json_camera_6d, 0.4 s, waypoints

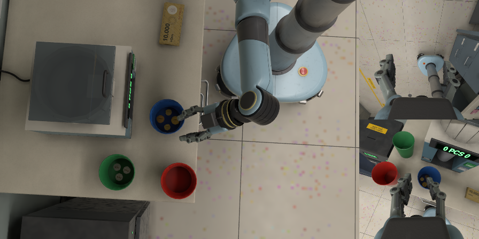R 13 19 959, -67 21 72, -29 -96 1, 38. L 669 228 935, -1 11 99, -100 -6 0, 104. Camera 1135, 1 -11 -99
{"right": {"position": [0.013, 0.019, 0.959], "rotation": [-0.688, 0.199, -0.698, -0.286, -0.958, 0.009], "gripper": 0.038}, "left": {"position": [0.669, 0.228, 0.935], "rotation": [-0.057, 0.992, -0.112, -0.998, -0.058, -0.003], "gripper": 0.104}}

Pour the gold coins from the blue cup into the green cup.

{"right": {"position": [0.013, 0.024, 1.000], "rotation": [-0.688, 0.199, -0.697, -0.287, -0.958, 0.010], "gripper": 0.038}, "left": {"position": [0.669, 0.233, 0.976], "rotation": [-0.057, 0.992, -0.113, -0.998, -0.058, -0.003], "gripper": 0.104}}
